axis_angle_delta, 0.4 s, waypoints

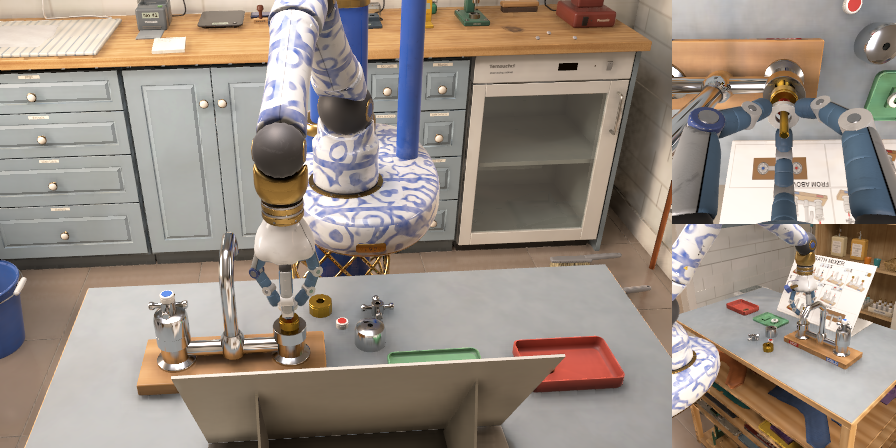R 543 -125 968, 1 0 -100, 50 86 1, 25, tips 0 -21 146, 18 10 146, -17 10 146. Base. Camera 1412 -102 1616, -86 5 -51, 6 100 -1

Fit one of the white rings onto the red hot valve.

position: 0.1 0.1 -1.7; gripper: 0.9; thumb: 0.0 0.5 -0.2; index: -0.5 -0.2 -0.2; middle: 0.4 -0.4 -0.2
base: 0.0 0.0 0.0
